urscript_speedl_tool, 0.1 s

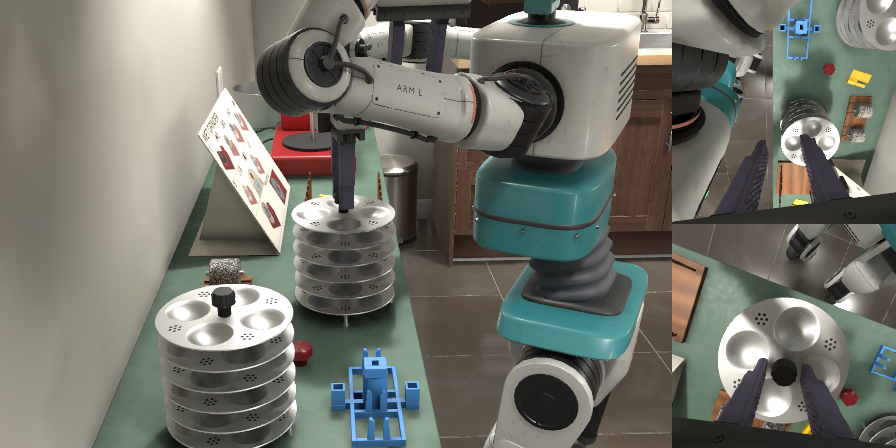R 5 487 1319, 0 100 -1, 22 -1 -98, 43. L 105 263 1150, -5 97 25, -98 0 -18, 42. Base. Camera 1495, -1 38 93, 100 2 0

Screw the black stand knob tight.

speedl(in_tool([0.000, 0.000, -0.005, 0.03, 0.01, -2.05]), a=5) # right
rq_move(169) # right
speedl(in_tool([0.000, 0.000, 0.000, 0.00, 0.00, 0.00]), a=5) # left
rq_move(172) # left
set_base([0.000, 0.000, 0.00])
